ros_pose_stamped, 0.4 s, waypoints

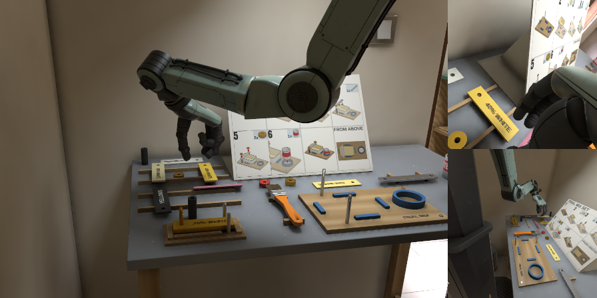R 556 -109 100, 9 -5 -99, -49 -87 -1, 38, tips 20 27 149, 31 85 150, 8 85 150, -13 49 80. Base. Camera 13 766 472, 44 -83 -33, -88 -47 1
pose: {position: {x: 0.5556, y: -0.1088, z: 0.0996}, orientation: {x: 0.965, y: -0.255, z: 0.052, w: 0.010}}
gripper: {position: 0.0383}
thumb: {thumb_x: 0.0199, thumb_y: 0.0273, thumb_z: 0.1490}
index: {index_x: 0.0308, index_y: 0.0847, index_z: 0.1499}
middle: {middle_x: 0.0079, middle_y: 0.0847, middle_z: 0.1499}
ring: {ring_x: -0.0135, ring_y: 0.0486, ring_z: 0.0799}
base: {forward: 0.0000, left: 0.0000, turn_left: 0.000}

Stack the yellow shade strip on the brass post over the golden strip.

pose: {position: {x: 0.5968, y: -0.1928, z: 0.1019}, orientation: {x: 0.905, y: -0.423, z: 0.050, w: 0.021}}
gripper: {position: 0.0384}
thumb: {thumb_x: 0.0197, thumb_y: 0.0274, thumb_z: 0.1490}
index: {index_x: 0.0305, index_y: 0.0852, index_z: 0.1498}
middle: {middle_x: 0.0082, middle_y: 0.0844, middle_z: 0.1500}
ring: {ring_x: -0.0135, ring_y: 0.0486, ring_z: 0.0800}
